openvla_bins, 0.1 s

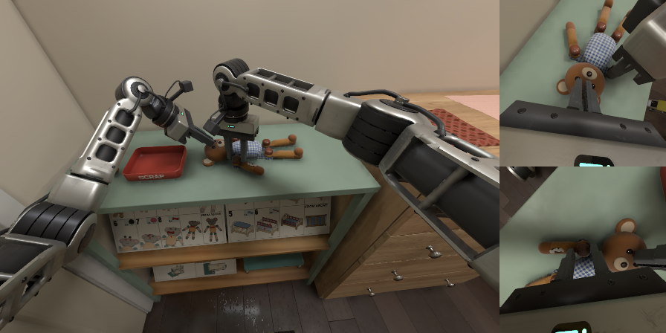R -36 -31 528, 0 74 68, -95 -20 22, 30. L -120 -76 549, 62 38 68, 35 64 -68, 5. Base. Camera 372, 0 -74 -68

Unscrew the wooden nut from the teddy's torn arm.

128 128 128 127 159 157 69 128 128 128 128 128 128 18 128 128 128
